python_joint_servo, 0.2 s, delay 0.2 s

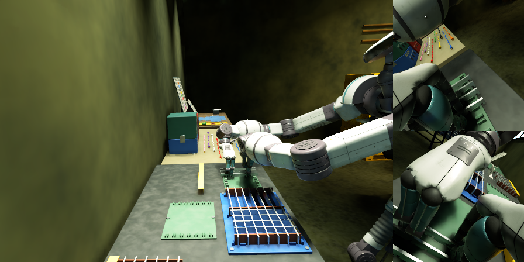R joints 71 48 -45 80 100 -81 -72, 733 -301 21, 0 7 -100, 0 100 7, 1, tips 21 42 153, 24 74 155, 9 54 93. L joints 95 8 -89 84 86 -47 -21, 633 -303 21, 0 -7 -100, 1 100 -7, 1, tips 21 -42 153, 24 -74 155, 9 -54 93. Torso joints 479. Base. Camera 869 1078 558, 3 -98 -20, -100 -3 -4
right.servo_j([1.234, 0.836, -0.785, 1.389, 1.752, -1.417, -1.261])
right.gripper.move(0.001)
right.move_thumb(0.021, 0.042, 0.153)
right.move_index(0.024, 0.074, 0.155)
right.move_middle(0.009, 0.054, 0.093)
left.servo_j([1.654, 0.146, -1.556, 1.459, 1.494, -0.820, -0.362])
left.gripper.move(0.001)
left.move_thumb(0.021, -0.042, 0.153)
left.move_index(0.024, -0.074, 0.155)
left.move_middle(0.009, -0.054, 0.093)
torso.move(0.479)
base.move(0.000, 0.000, 0.000)

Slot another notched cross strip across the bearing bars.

right.servo_j([1.231, 0.836, -0.785, 1.390, 1.750, -1.413, -1.262])
right.move_thumb(0.021, 0.043, 0.153)
right.move_index(0.024, 0.073, 0.155)
left.servo_j([1.652, 0.146, -1.556, 1.459, 1.490, -0.817, -0.364])
left.gripper.move(0.002)
left.move_middle(0.009, -0.054, 0.092)
